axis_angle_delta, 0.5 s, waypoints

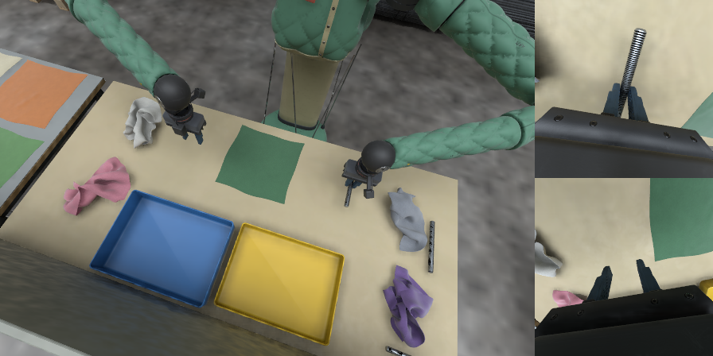R 637 -268 146, 0 0 -100, 1 100 0, 44. L 578 293 55, -1 -1 -100, 1 -100 1, 16. Base. Camera 988 84 847, -39 -9 -92, -31 95 4

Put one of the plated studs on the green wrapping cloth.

right position: 0.0 -0.1 0.0
left position: 2.4 -12.2 1.5; rotation: 0.00 -0.01 -1.00 34.3; gripper: 0.0
base: 0.0 0.0 0.0
